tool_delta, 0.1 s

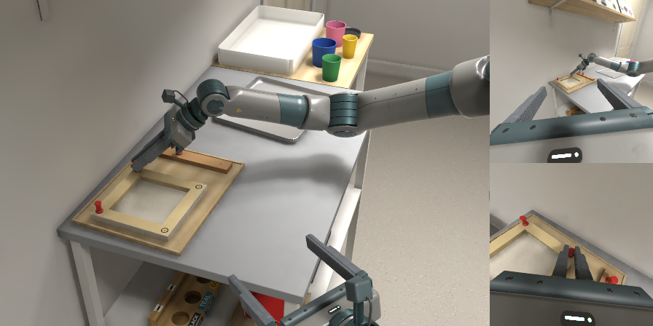R -267 856 1201, -74 66 -9, -12 0 99, 15. L 46 646 641, -48 16 86, 86 -12 50, 128. Base. Camera 1726, 0 58 81, 100 0 0

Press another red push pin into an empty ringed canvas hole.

R486500512500498500485 L500499501 B500500500
